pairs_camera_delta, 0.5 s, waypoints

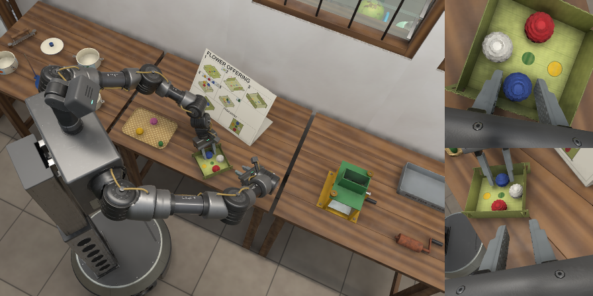R 83 100 1845, -48 -20 85, 80 -51 33, 28. L -62 31 1983, 17 74 65, -83 46 -31, 43. Base. Camera 1768, 5 -49 -87

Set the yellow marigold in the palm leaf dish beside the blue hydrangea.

R: position x=+0 y=+0 z=+0 | L: position x=-34 y=-34 z=-35 rotation rx=+0.3 ry=-2.5 rz=-4.6 grip=+6 | base forward=+0 left=+0 turn_left=+0.0
